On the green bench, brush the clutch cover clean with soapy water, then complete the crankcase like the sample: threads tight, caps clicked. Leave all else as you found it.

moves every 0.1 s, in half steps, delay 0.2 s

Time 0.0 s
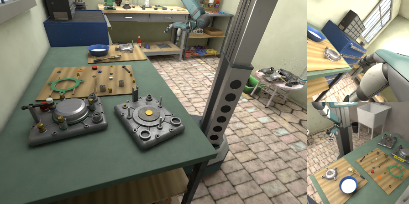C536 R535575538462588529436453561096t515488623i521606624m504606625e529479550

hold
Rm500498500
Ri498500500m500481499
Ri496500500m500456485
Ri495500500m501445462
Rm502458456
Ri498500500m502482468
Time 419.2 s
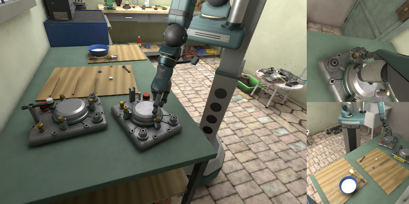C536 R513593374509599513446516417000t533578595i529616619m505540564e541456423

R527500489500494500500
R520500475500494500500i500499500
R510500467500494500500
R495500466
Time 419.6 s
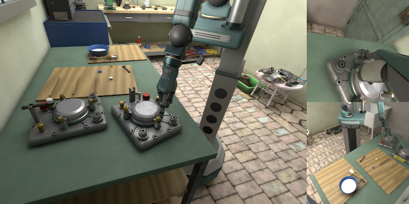C536 R518593373508599513449515415000t533578595i529610622m505540564e543455422

R482500472500500500500
R483500489500504500500
R488500504
R492498510500504500500
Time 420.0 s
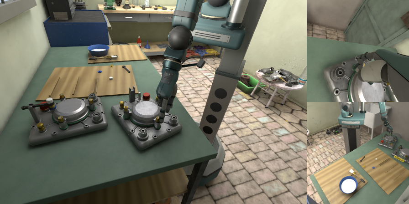C536 R517593367508599514451516415000t533578595i529610621m505540564e543457420

R492498510
R490500509
R490500509500502500500i497497501
R490500509500504500500
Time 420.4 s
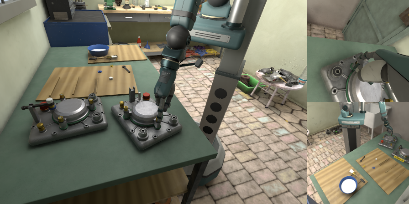C536 R515593368508599514449516415000t533578595i531612620m505540564e542457420

R490500509i496495502
R490500509i495495502
Ri495494503
Ri495493503
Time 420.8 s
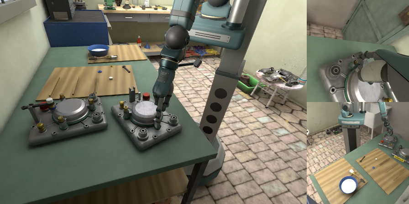C536 R514593368508599513448516416000t533578595i531614619m505540564e542457421

Ri497492503
Ri498491503
Ri499490503
R498500499i500491503
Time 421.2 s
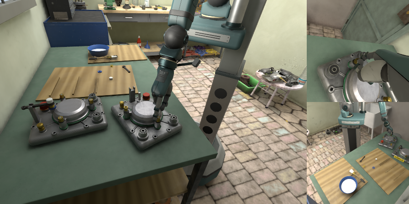C536 R513593369508599513448516416000t533578595i526613620m505540564e541457421

R498500495500500500500i500493503
R497500490i501495502
R495500490i502498501
R495500492i502498501
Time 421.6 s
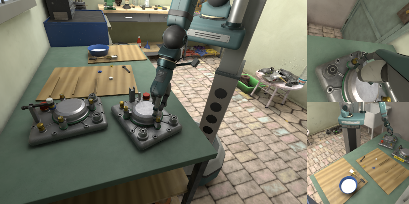C536 R512593368508599513447516417000t533578595i525605623m505540564e541457421

R494500498500500500500i503499500
R494500511500502500500i503500500
R494500521500504500500i503502499
R499498525i501507498
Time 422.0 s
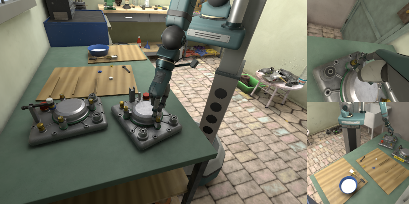C536 R511593367509599513447516417000t533578595i527602624m505540564e541458421

R506500525500502500500
R512500521i500505498
R512500515
hold
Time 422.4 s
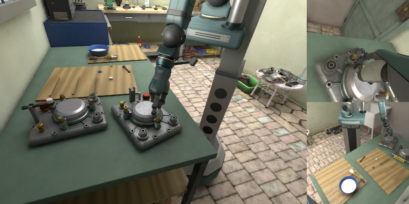C536 R511593372509599513445516418000t533578595i529609622m505540564e540457422

hold
hold
R513498505500498500500
R527498508500494500500
R532498499499492502500
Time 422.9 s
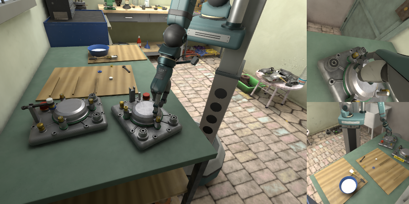C536 R513593374509599513445516418000t533578595i529610621m505540564e540456423

R528500487500492500500
R518502474500494500500
R507502469500496500500
R496500469
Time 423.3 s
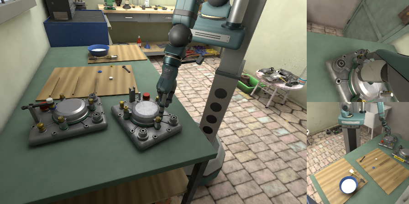C536 R518592373508599513449515415000t533578595i529610621m505540564e543455422

R485498471
R483498488500502500500
R488500504500504500500
R491500512
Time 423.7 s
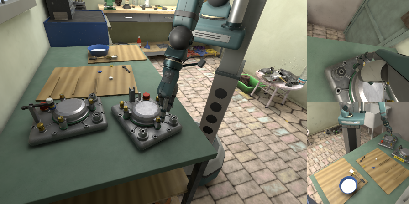C536 R517593367508599514451516414000t533578595i529610621m505540564e543457420

R492500510500502500500
R490500509500502500500i498498501
R488500509500504500500
R488498509
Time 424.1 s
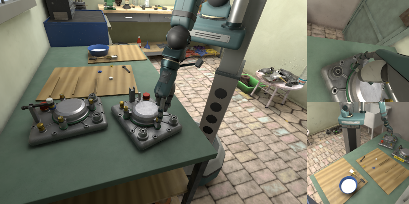C536 R516593368508599514449516415000t533578595i531612620m505540564e542457420

R488500509i495496502
R490500509i495495502
R490500509i494494503
hold
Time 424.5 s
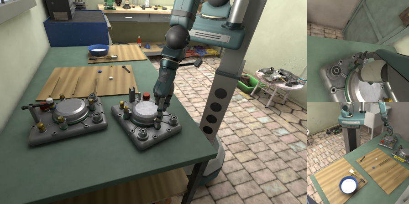C536 R515593368508599514449516415000t533578595i533613620m505540564e542457421

Ri493492503
Ri493493503
R493500508i492492503
R490500505i492491503
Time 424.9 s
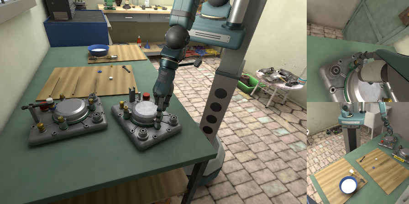C536 R514592368508599513449515415000t533578595i533613620m505540564e542457421

R487500502i491490503
R485500499i491490503
R487500500500504500500i495491503
R491500497
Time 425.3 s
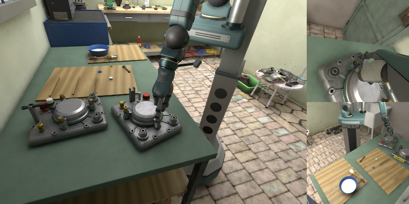C536 R513592367508599513449515416000t533578595i528611621m505540564e542457421

R491500501500502500500i502501500
R491500512500504500500i505506498
R494500523i506507498
R499498525500504500500
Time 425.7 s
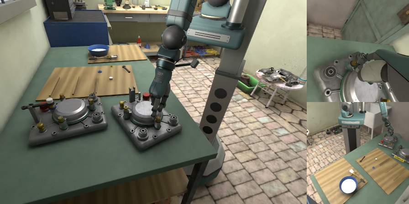C536 R511593367508599513447516416000t533578595i523603623m505540564e541458421

R506500525
R512500519500500500500
R512500515
R508498507
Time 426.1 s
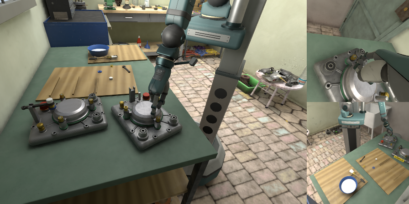C536 R511593372509599513445516418000t533578595i529610622m505540564e540456422

hold
hold
hold
R500484500
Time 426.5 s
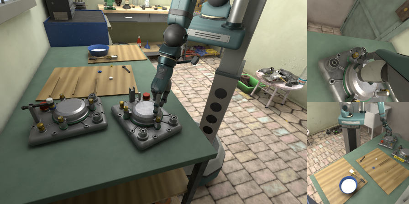C536 R513592374509599513446516417000t533578595i529610622m505540564e541456423

R497462501
R487436506498506499500
R470422513497516497500
R437442526496530492500
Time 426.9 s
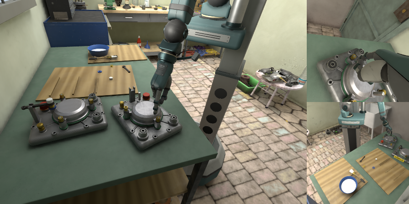C536 R512587374509599513445515418000t533578595i529610622m505540564e542453424

R411478536495542490500
R406514536495542490500
R421534531495536492500
R449550522497522497500
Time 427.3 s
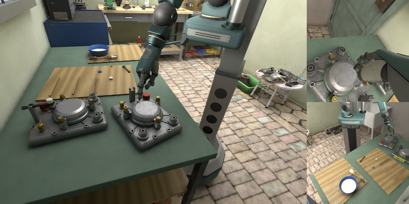C536 R499578379516598507429516432000t533578595i529610622m505540564e540447433

R474556514498512499500
R489552507
R497540503
R499522502
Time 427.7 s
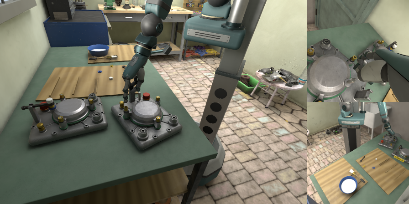C536 R490588382520598502420517443000t533578595i529610622m505540564e531454432

R499508502
hold
R500500500500500500500
R501498498
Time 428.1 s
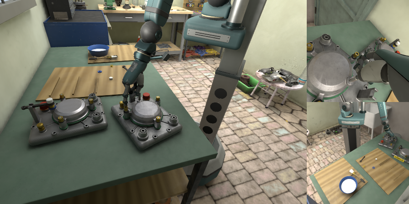C536 R490593382520598502420517443000t533578595i529610622m505540564e529458430

R509498493500498500500
R517498487500496500500
R518500485500494500500
R514500484
R507500479500496500500
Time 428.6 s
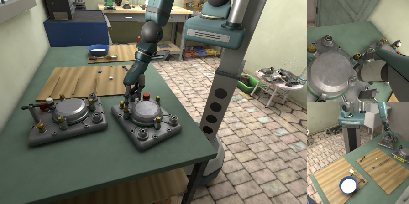C536 R492592381520598502421517441000t533578595i528609622m505540564e530458429

R502500477500496500500
R493500478i502504498
R485500482i502505498
R481498489500502500500i501506498
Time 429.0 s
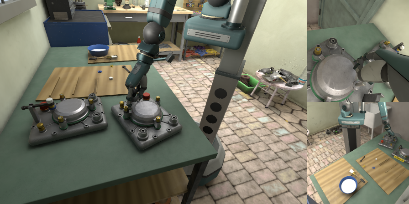C536 R493593378520598503422517439000t533578595i528605623m505540564e531459428

R477500500i500508497
R480500510500504500500i499506498
R486500516500504500500
R495500519500504500500i498500500
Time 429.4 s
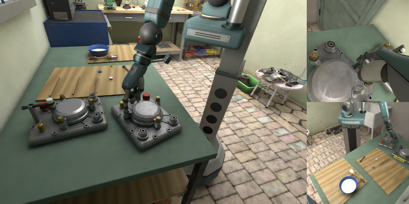C536 R490592375520598503422517440000t533578595i531611621m505540564e530460427

R501500520500504500500i499497501
R508500518
R514500516500500500500i500495502
R518500509500498500500i500496502
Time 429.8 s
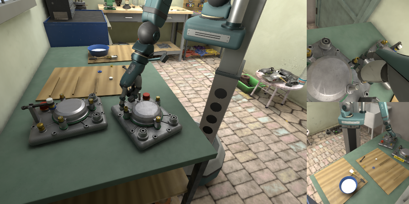C536 R489593379520598502421517442000t533578595i529614620m505540564e529459428

R521500501500496500500i500495502
R518498492500496500500
R516498485500496500500i503496501
R510500478500496500500
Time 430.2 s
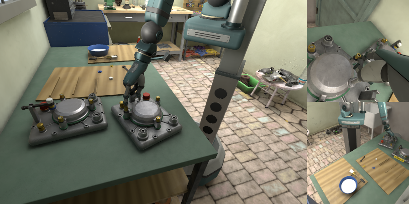C536 R491593381520598502421517441000t533578595i526611621m505540564e530458429

R502500477500496500500i503500500
R492500480
R485498484i501503499
R480500491
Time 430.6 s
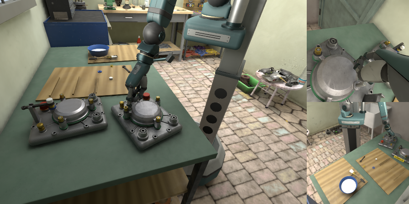C536 R493593378520598503422518440000t533578595i529605623m505540564e531459427

R481500500500502500500i499505498
R482500508500504500500
R486500516500506500500i498505499
R492500523i497502500
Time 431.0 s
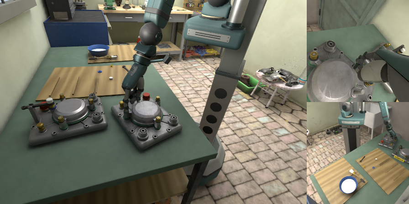C536 R490593375519598503422517439000t533578595i532607622m505540564e530460427

R500500523500504500500i497499501
R508500520i498499500
R514500514500500500500
R518500509500498500500i500498500
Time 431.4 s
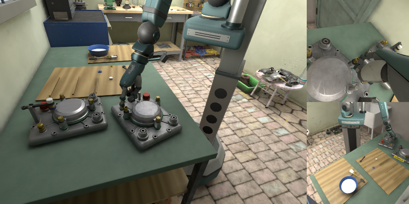C536 R489593379520598502421517442000t533578595i529614620m505540564e529459429

R519500500i500496502
R518498492500496500500i501496502
R514498486i502497501
R507500479500496500500
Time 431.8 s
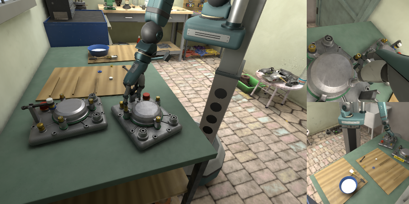C536 R492593381520598502421517441000t533578595i527611621m505540564e530458429

R500500477500496500500i503501499
R493500478i502503499
R485500484i502505498
R480500491i501507498
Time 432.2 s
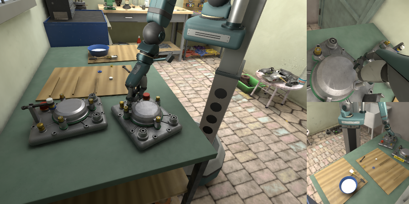C536 R493593378520598503422518440000t533578595i528605623m505540564e531459427

R477500498500504500500
R480498508i499505498
R486500516500504500500i498503499
R493500521500504500500i498501500
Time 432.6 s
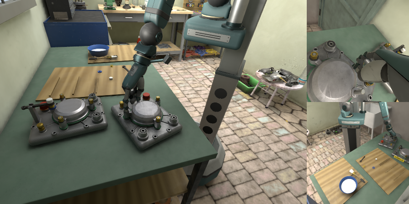C536 R490593375520598503422517439000t533578595i531610621m505540564e530460427

R501500522500504500500
R508498520i498498501
R514500516
R518500509500498500500i500497501
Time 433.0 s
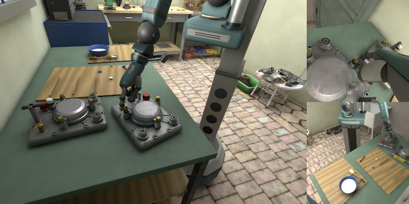C536 R489593379520598503421518442000t533578595i529614620m505540564e529460428

R519500500i501497501
R517500493500496500500
R514500484500496500500i502498501
R508500477500494500500
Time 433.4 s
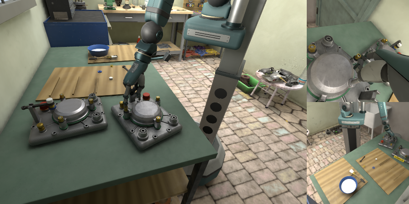C536 R491593381520598502421517441000t533578595i527611621m505540564e530458429

R501500475i504501499
R493498478i503502499
R485498482
R481498487500502500500
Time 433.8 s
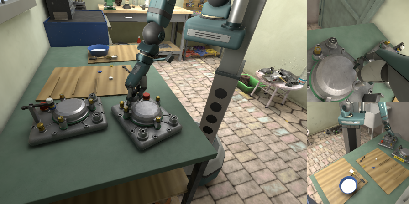C536 R493593378520598503422518439000t533578595i527604623m505540564e531459427

R478500496i500506498
R478500507500504500500i500507497
R484500515500506500500i499507497
R490500522i498504498
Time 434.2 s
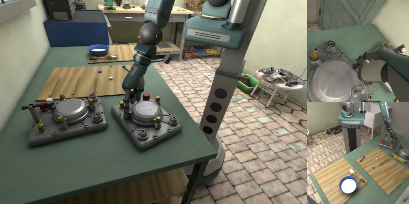C536 R491593375520598503422518439000t533578595i532606623m505540564e530460427

R498500523500504500500i497503499
R508500520i497502500
R514500516
R518500509500498500500
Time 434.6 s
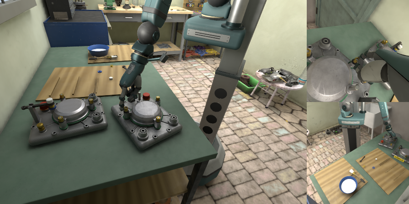C536 R488593379520598503421518442000t533578595i531615619m505540564e529460428

R519498500i499497502
R517500493500496500500i500494502
R516500486500494500500i501492503
R511500481i502492503
